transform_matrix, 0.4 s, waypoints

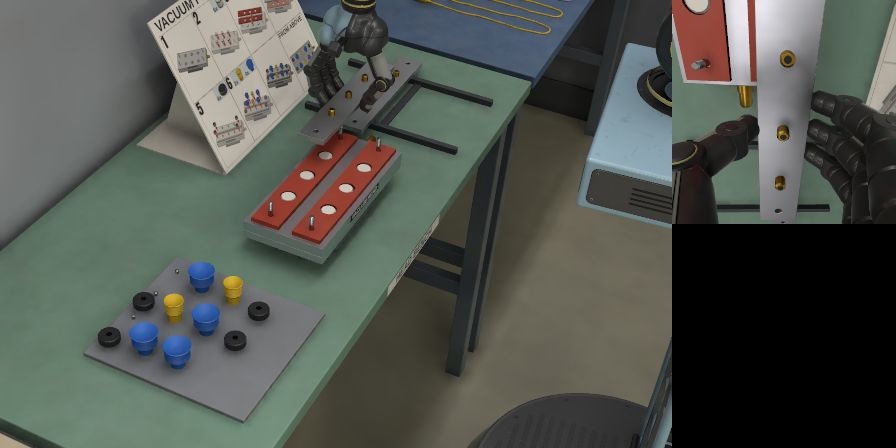R 625 -114 124, 4 0 -100, 99 -10 4, 45, tips 0 -36 176, 30 32 178, 0 32 178, -30 32 178. Base. Camera 105 1472 1144, 25 -75 -62, -93 -35 5
matrix: 0.099 0.994 0.036 0.625 0.995 -0.099 -0.003 -0.114 0.001 0.036 -0.999 0.124; gripper: 0.045; thumb: 0.000 -0.036 0.176; index: 0.030 0.032 0.178; middle: 0.000 0.032 0.178; ring: -0.030 0.032 0.178
base: 0.000 0.000 0.000

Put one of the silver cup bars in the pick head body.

matrix: 0.098 0.995 0.031 0.570 0.995 -0.098 0.001 0.040 0.004 0.031 -1.000 0.126; gripper: 0.030; thumb: 0.000 -0.022 0.172; index: 0.030 0.026 0.176; middle: 0.000 0.025 0.176; ring: -0.030 0.025 0.177
